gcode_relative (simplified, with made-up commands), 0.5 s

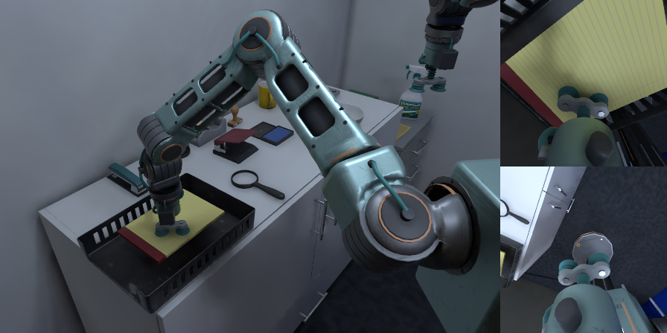R 458 7 366, 0 0 -100, 0 -100 0, 40. L 385 582 67, 0 -1 -100, 0 -100 1, 0. Camera -291 467 695, 83 -8 -56, -10 -100 0

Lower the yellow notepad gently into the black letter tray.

T2 G91 G1 X-1.8 Y1.3 Z-39.3 A0.2 B-0.4 C0.0 S0.0
